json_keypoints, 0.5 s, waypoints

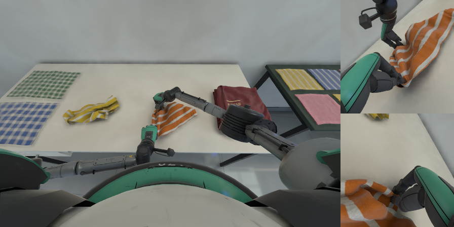R 537 73 795, 1 1 -100, 66 75 1, 0, tips 15 36 124, 22 48 125, 6 49 125, -13 48 122, -28 49 109. L 324 84 827, 29 1 -96, -96 0 -29, 0, tips 10 -49 123, 21 -46 124, 6 -56 129, -13 -47 122, -27 -49 109. Base. Head 0 56. Camera 79 0 1421, 54 0 -84, 0 -100 0
{"right": {"points": [535.4, 71.5, 915.5, 530.0, 65.1, 795.3, 543.3, 80.0, 795.6], "thumb": [15.3, 36.4, 124.5], "index": [21.6, 48.3, 125.0], "middle": [5.6, 48.5, 124.8], "ring": [-12.9, 47.5, 122.1], "little": [-27.8, 48.7, 109.5]}, "left": {"points": [288.2, 83.0, 941.5, 314.0, 83.7, 823.9, 333.1, 83.6, 829.8], "thumb": [10.2, -49.0, 123.3], "index": [20.8, -45.6, 124.0], "middle": [5.6, -55.6, 128.9], "ring": [-12.6, -46.9, 121.8], "little": [-27.0, -48.6, 109.1]}, "base": [0.0, 0.0, 0.000], "head": [-0.001, 0.979]}

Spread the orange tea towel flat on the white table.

{"right": {"points": [533.8, 68.6, 921.0, 530.6, 64.5, 800.7, 543.9, 79.4, 801.5], "thumb": [19.4, 71.9, 106.7], "index": [18.4, 29.3, 115.2], "middle": [5.2, 39.9, 119.6], "ring": [-12.9, 47.4, 122.1], "little": [-27.7, 48.7, 109.5]}, "left": {"points": [290.3, 81.8, 945.4, 315.1, 82.7, 827.6, 334.2, 82.8, 833.3], "thumb": [19.3, -81.6, 105.1], "index": [18.8, -29.5, 115.4], "middle": [4.9, -36.7, 119.3], "ring": [-12.6, -47.1, 121.8], "little": [-27.5, -49.3, 109.1]}, "base": [0.1, -0.1, 0.000], "head": [-0.001, 0.978]}
